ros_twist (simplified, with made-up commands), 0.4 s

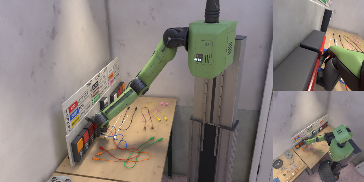R 265 -590 41, 11 -34 -93, -94 -33 1, 1, tips 11 35 106, 20 57 108, 7 45 63, -10 43 56. Base. Camera 1180 396 877, -74 -55 -39, -58 81 -4

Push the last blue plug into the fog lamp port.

twist: {linear: {x: 0.006, y: -0.011, z: 0.005}, angular: {x: 0.00, y: 0.00, z: 0.00}}
gripper: {position: 0.000}
thumb: {thumb_x: 0.001, thumb_y: 0.017, thumb_z: -0.010}
index: {index_x: 0.004, index_y: -0.019, index_z: -0.017}
middle: {middle_x: 0.000, middle_y: 0.000, middle_z: 0.000}
ring: {ring_x: 0.000, ring_y: 0.000, ring_z: 0.000}
cmd_vel: {linear: {x: 0.000, y: 0.000}, angular: {z: 0.000}}
